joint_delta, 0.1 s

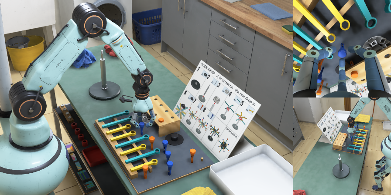R joints 2 34 112 1 30 -21, 454 -13 80, 0 1 -100, 95 32 0, 36, tips 0 -26 147, 23 13 147, -22 13 147. Torso joints 315. Base. Camera -156 -1247 1158, 38 74 -56, 89 -46 0

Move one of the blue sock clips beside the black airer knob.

R500499501500499500494t500505500i495497500m504497500 B500500500
